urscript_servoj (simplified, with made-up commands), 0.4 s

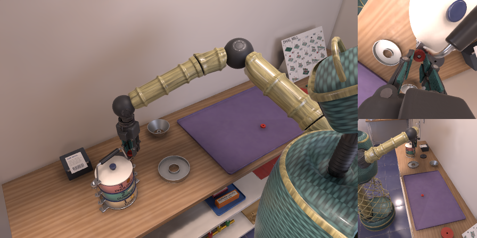R joints 112 4 65 83 -64 -71 -48, 744 198 207, 0 0 -100, 88 47 0, 25. Torso joints 729. Base. Camera -46 583 1087, 59 -49 -65, -65 -76 -3
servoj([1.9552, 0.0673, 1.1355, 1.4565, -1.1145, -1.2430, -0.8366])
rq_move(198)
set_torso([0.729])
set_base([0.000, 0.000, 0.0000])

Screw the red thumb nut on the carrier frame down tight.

servoj([2.0436, 0.0345, 1.0340, 1.4977, -1.0047, -1.1575, -0.0226])
rq_move(255)
set_base([0.000, 0.000, -0.0002])
